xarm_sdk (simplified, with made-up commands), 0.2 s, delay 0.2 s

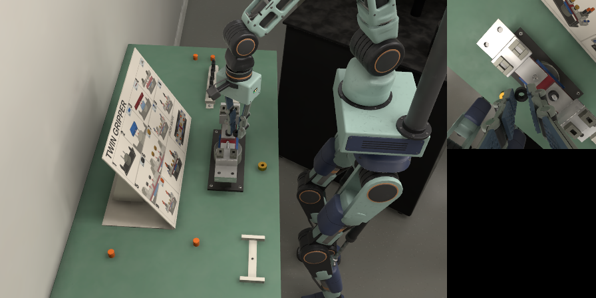R 381 157 171, 0 0 -100, 87 -49 -1, 19. Base. Camera 360 1154 1144, 4 -69 -73, -100 -7 1
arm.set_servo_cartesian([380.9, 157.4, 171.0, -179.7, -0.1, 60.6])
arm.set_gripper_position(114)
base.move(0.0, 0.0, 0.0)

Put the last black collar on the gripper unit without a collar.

arm.set_servo_cartesian([403.7, 144.2, 140.9, -180.3, -0.1, 60.4])
arm.set_gripper_position(60)
base.move(0.1, 0.1, 0.0)
